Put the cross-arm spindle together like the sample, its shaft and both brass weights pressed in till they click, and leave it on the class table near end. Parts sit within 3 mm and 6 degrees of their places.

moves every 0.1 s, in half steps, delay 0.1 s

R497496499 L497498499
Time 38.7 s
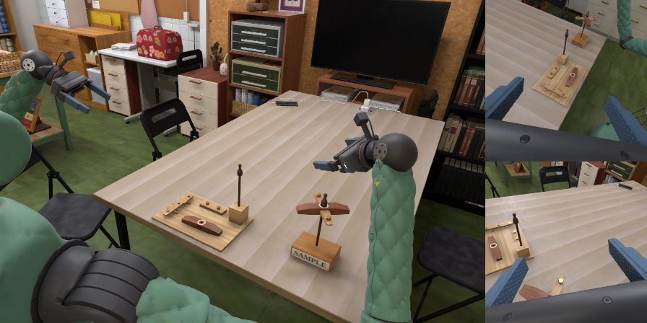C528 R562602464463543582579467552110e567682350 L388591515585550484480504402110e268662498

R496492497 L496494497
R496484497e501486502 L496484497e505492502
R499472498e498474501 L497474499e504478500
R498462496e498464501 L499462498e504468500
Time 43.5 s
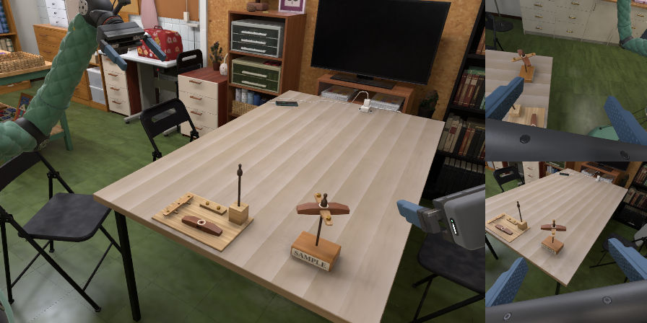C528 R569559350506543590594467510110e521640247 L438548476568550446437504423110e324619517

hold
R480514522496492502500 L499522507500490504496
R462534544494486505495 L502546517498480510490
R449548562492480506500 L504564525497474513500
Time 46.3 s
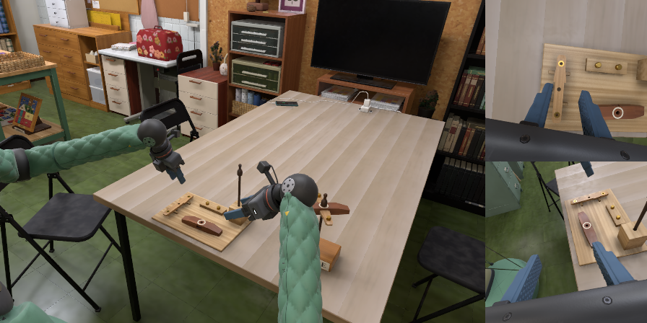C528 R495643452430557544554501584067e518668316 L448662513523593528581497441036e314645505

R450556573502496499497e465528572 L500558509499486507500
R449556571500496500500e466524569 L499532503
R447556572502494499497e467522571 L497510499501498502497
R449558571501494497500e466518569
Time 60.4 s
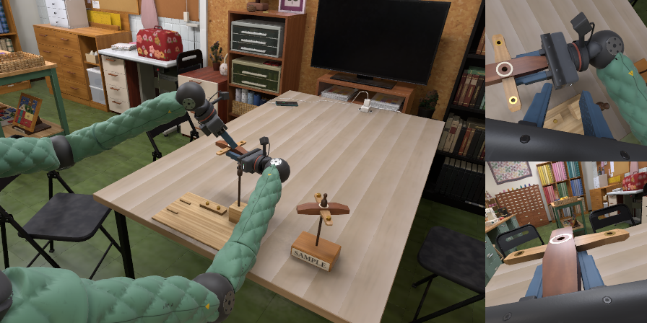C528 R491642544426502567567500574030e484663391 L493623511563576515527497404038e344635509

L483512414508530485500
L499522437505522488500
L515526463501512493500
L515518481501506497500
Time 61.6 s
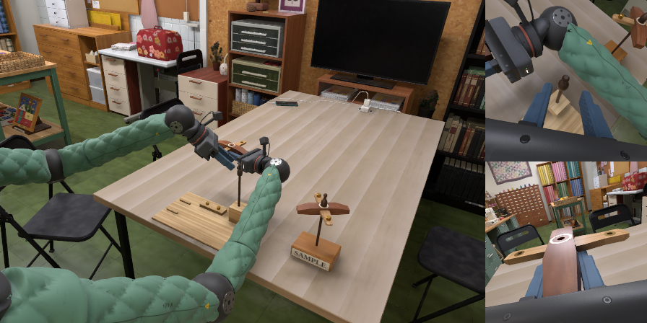C528 R491642544426502567567500574030e484663392 L496632496572569504507498400038e342643505

L527522500
L521518498
L512510498
hold
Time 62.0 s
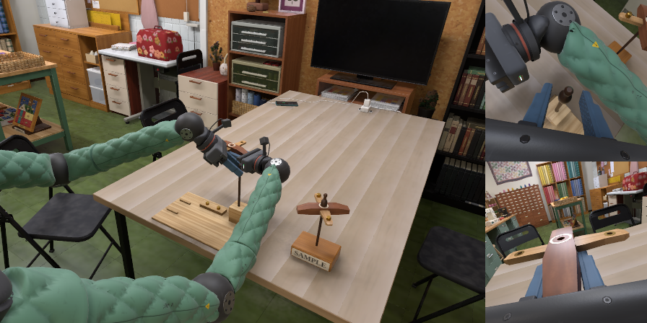C528 R491642544426502567567500574030e484663392 L502638497572569503507497400038e346646503

hold
L500496496500500500462
hold
hold
hold
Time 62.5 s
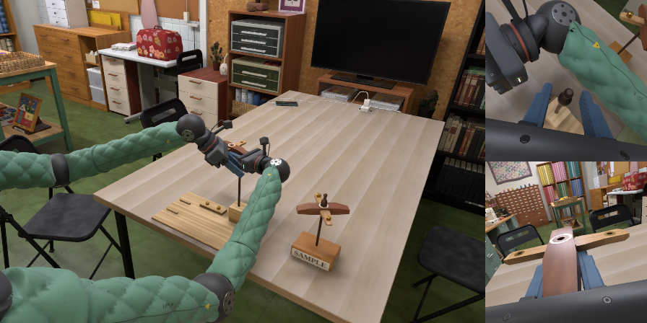C528 R491642544426502567567500574030e484663392 L503638496572569503507497400024e346646503

hold
hold
hold
hold
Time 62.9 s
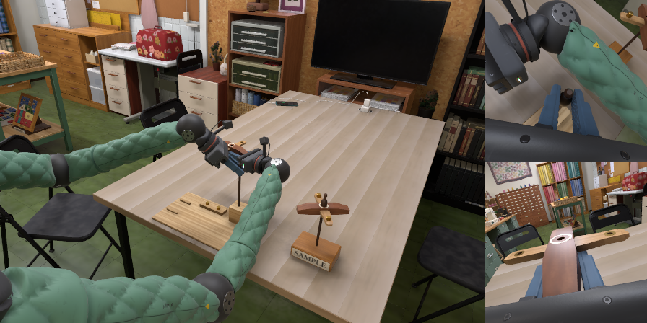C528 R491642544426502567567500574030e484663392 L503638496572569503507497400016e346646503

L499472498
L499446498
L501426497
L500414500
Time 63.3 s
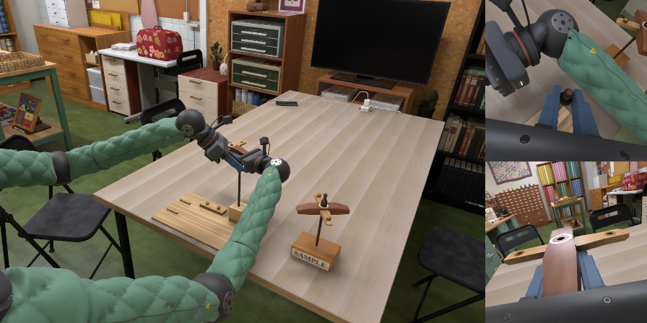C528 R491642544426502567567500574030e484663392 L502631497572569503507497400016e348641505

L494406510500498500500
L485402523
L475406538501496502500
L470416547
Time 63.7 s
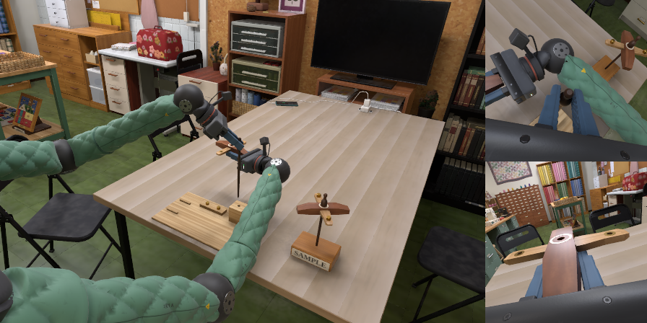C528 R492642544426501567567500574030e484663392 L501613500572569504508497400016e350633509

L467418550502496499500
L467418553502494499500
L468420557500494500500
L474426558500494500500
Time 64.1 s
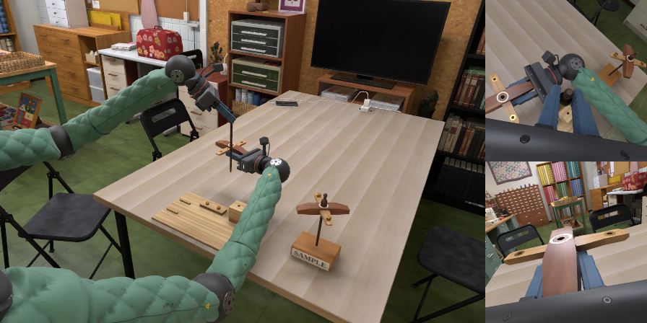C528 R491642544426502567567500574030e484663391 L493593513572569507512498401016e347620514

L481432568502492499500
L492442581503490501500
L511470587503490501500
R501496497 L527496587502490499500
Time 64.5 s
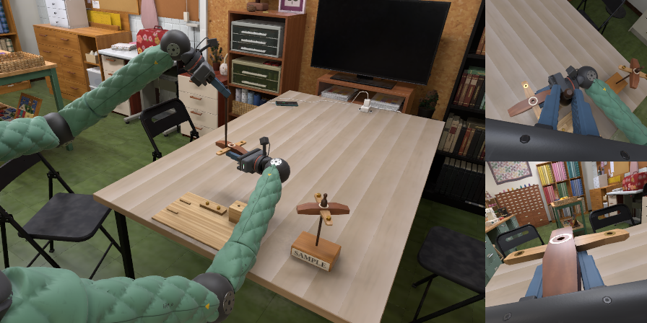C528 R491642544426502567567500574030e484663391 L490580530571569512518498402016e347611517

L525522566502492499500
L515532537502494499500
L507522514
Le514516493
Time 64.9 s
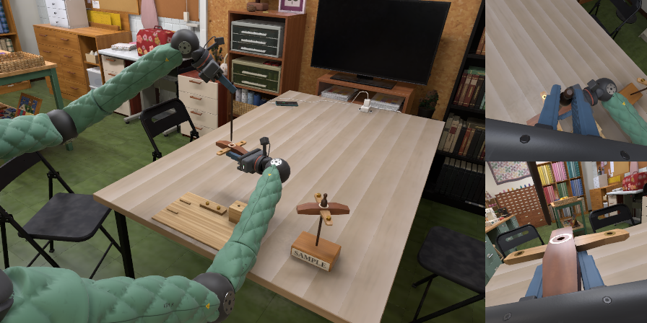C528 R492643544426502567567500574030e484663392 L494585542571569516523499403016e349612516

hold
hold
hold
hold
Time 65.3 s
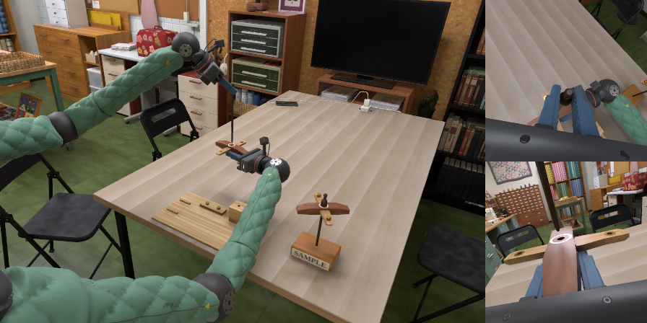C528 R492643544426502567567500574030e484663391 L494586543571569516523499403016e350613516

L500496496
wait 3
L500502496
L500510496503500501500
L501514497
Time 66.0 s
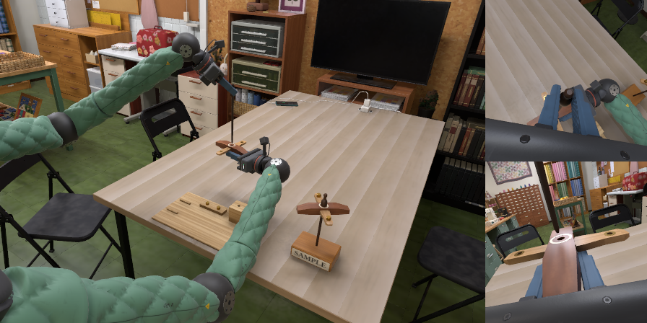C528 R491642544426502567567500574030e484663391 L494587543571569516523499403016e349613516

L501512497
hold
hold
L498496496
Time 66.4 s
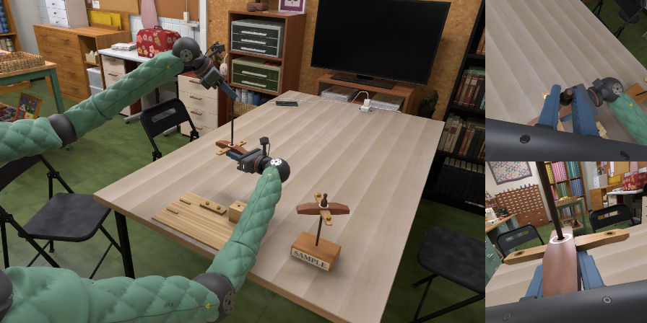C528 R491642544426502567567500574030e484663391 L495589543571569517523500403016e349615516

hold
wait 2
L501510497
L501526497
L501544497
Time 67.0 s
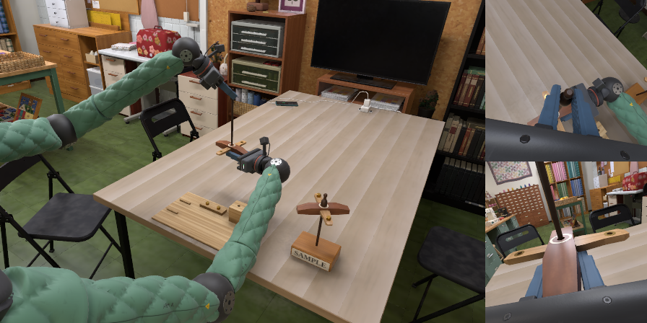C528 R491642544426502567567500574030e484663391 L494591543570569517523500403016e348617515

L501558497
L500570496
L500574496
L501574497
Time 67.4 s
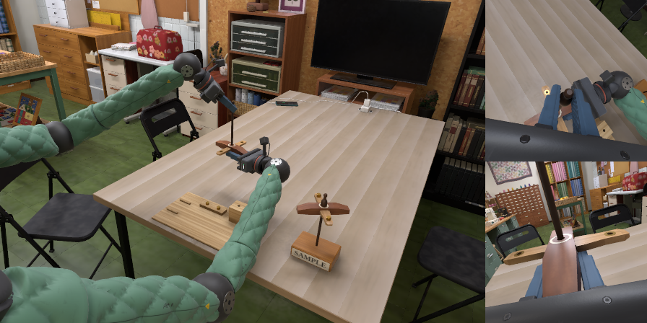C528 R491642544426502567567500574030e484663391 L495603543571569517523500403016e345622514

L501574497
L500578496
L500572496
L500562496
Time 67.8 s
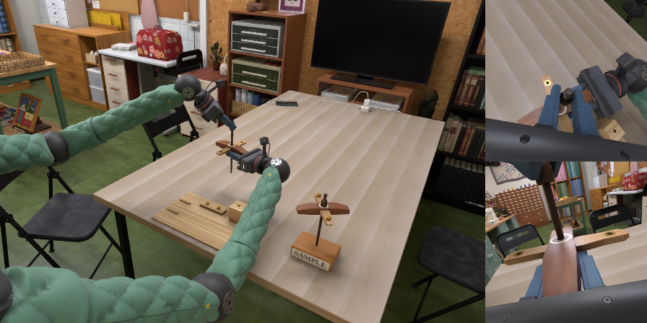C528 R491642544426502567567500574030e484663391 L495621543571569517523500403016e341630511

L501548497
L501534497
L501524497
L503520496
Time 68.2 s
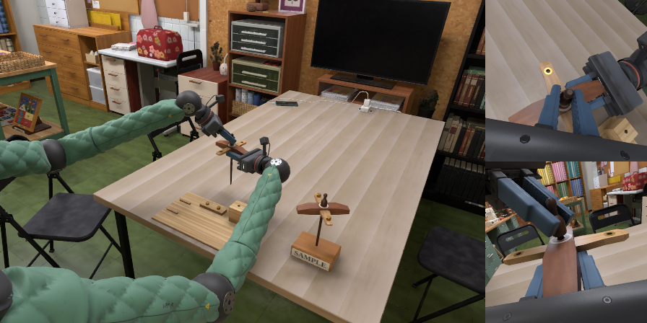C528 R492643544426502567567500574030e484663391 L495633543571569517523500403016e339636509

L503522496
L503520496
L503514496
L500502496
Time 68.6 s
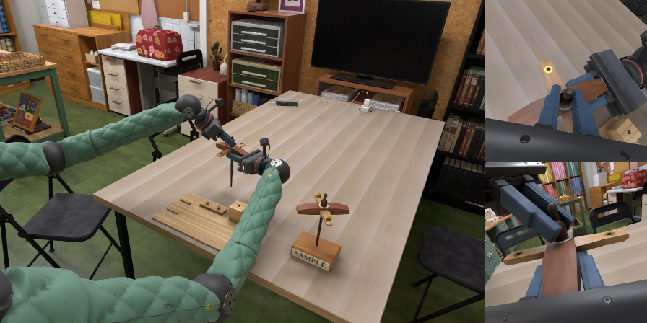C528 R492644544426503567567500574030e484663391 L495635543571568517523500403017e338637509

L500494496
L500488496
L500484496
hold
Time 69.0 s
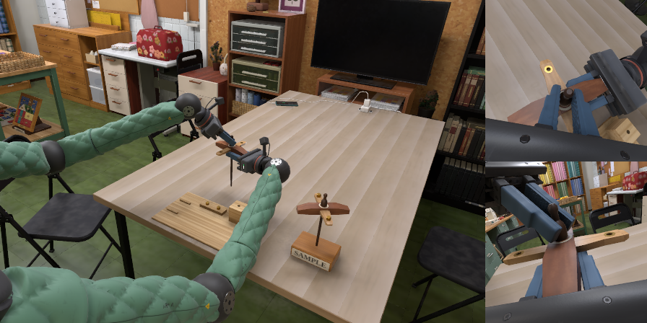C528 R491642544426502567567500574030e484663392 L495633543571569517523500403016e339636509

L502490495
L500492496
hold
hold
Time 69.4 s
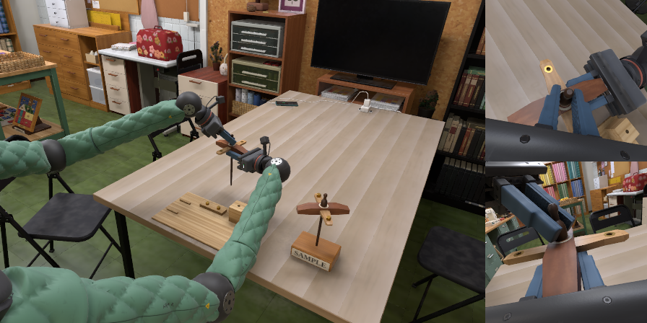C528 R492642544426501567567500574030e484663392 L495633543570569517523500403016e339636509

L500496496
L500500496499500498513
hold
L500498496
hold
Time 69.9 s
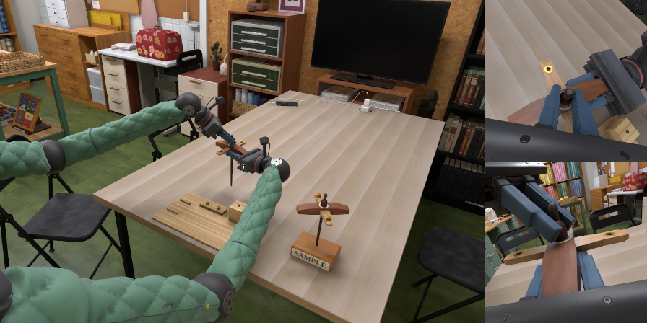C528 R492642544426501567567500574030e484663391 L495633543571569517523500403021e339636509

L498494496
L486476494
L472458490
L461452482
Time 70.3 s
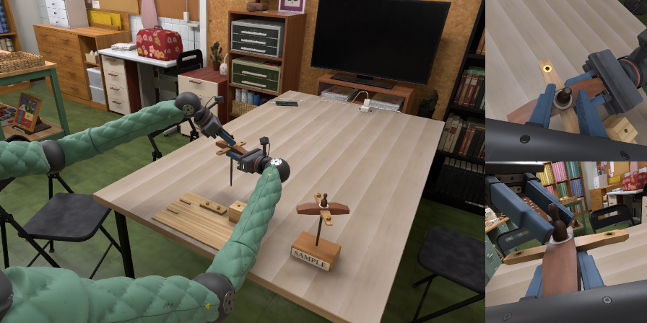C528 R492643544426502567567500574030e484663392 L493630542571568517523500403029e336635510

L459458469501502502500
L455474442499506503500e472508499
L453498416500508504500
L458524405500510504500
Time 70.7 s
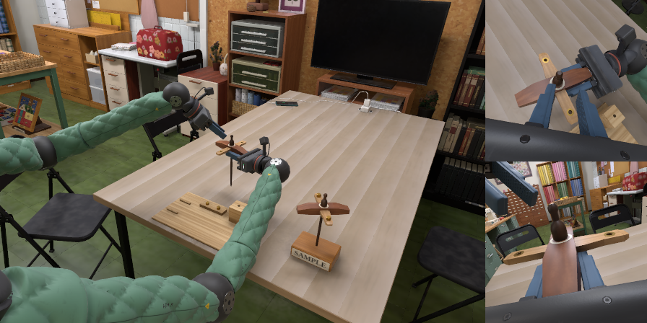C528 R491642544426502567567500574030e484663391 L483624533571569515521500402029e328635511

L469546410498510505500
L487572423498510505500
L501590441499510503500
L512596458499508503500
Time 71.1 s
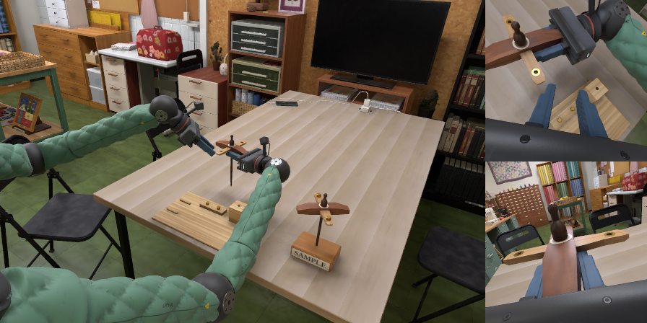C528 R492642544426502567567500574030e484663392 L478636515569571510514500401029e322643507

L517600464499506503500
L519600468499506503500
L518596470499506503500
L513586477
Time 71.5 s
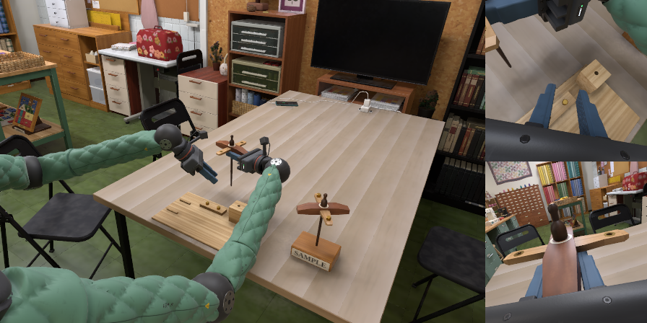C528 R491642544426502567567500574030e484663392 L481659508568573506509500400029e322652501

L507566487501502502500
L504536494
L501510497
hold
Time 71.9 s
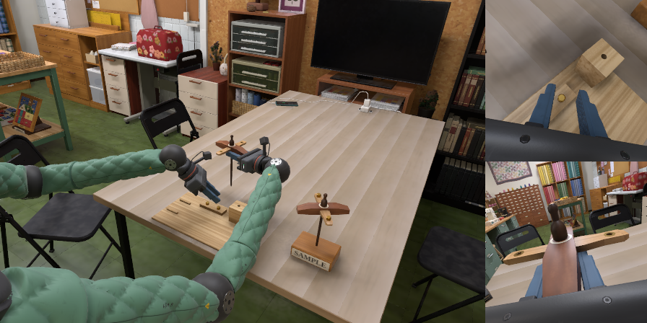C528 R491643544426502567567500574030e484663392 L483672506567574505507500400029e322656499

hold
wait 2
L499494498
hold
L499496498
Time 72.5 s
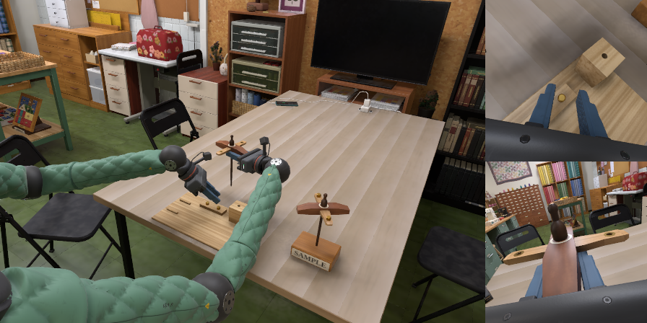C528 R492643544426502567567500574030e484663392 L483671506568574505507500400029e322656499

hold
hold
L508518498
L513536500
L511538499
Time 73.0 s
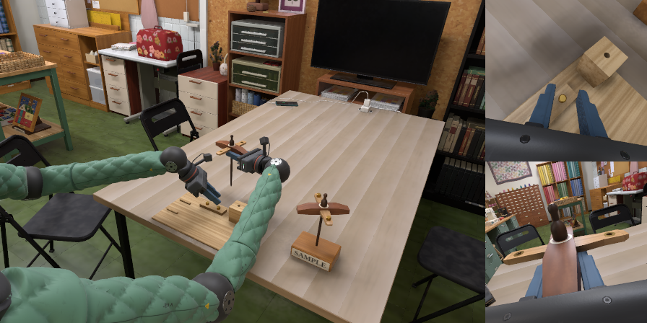C528 R491642544426502567567500574030e484663392 L484674506567574505507500400029e323656499

L504530498
L500516496
hold
hold
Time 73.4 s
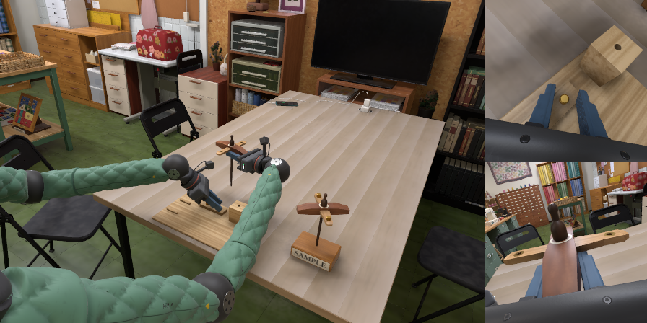C528 R491642544426502567567500574030e484663392 L485680507568574505507500400029e323659497

L499496498500500500470
hold
hold
hold
hold
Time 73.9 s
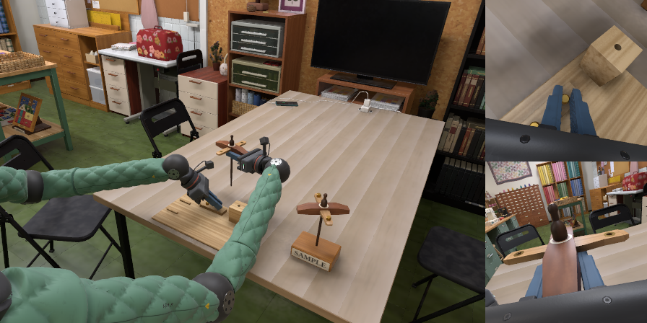C528 R491642544426502567567500574030e484663392 L485680507568574505507500400011e323659497

hold
L499470498
L500440500
L499416507500498500500
L497406515500496500500
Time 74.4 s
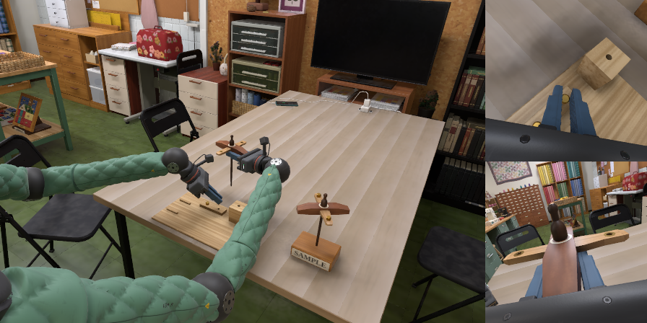C528 R491642544426502567567500574030e484663392 L485672507568574505507500400011e324657498

L494400523500496500500
L494404523500496500500
L493402526500494500500
L493406526500494500500
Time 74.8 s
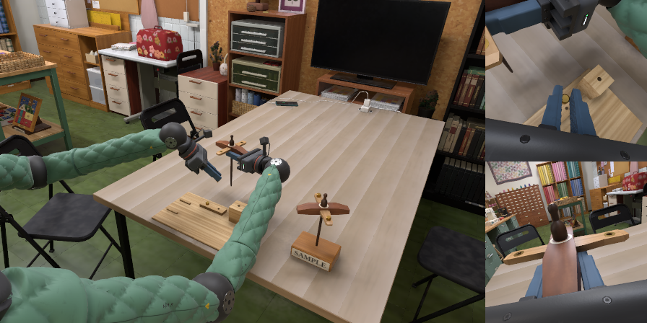C528 R491643544426502567567500574030e484663392 L483651513568573507511500401011e326649504

L492404533500494500500
L492410540500492500500
L489424557500490500500
L492450567500488500500
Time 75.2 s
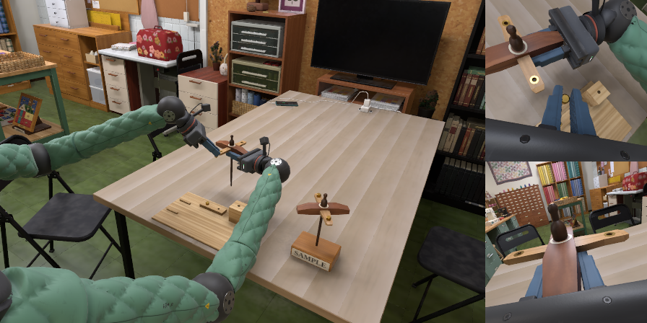C528 R491642544426502567567500574030e484663392 L481630523567574511518499402011e328637510

L510478558500490500500
L530506536500494500500
L528522515
L512524501502498499500
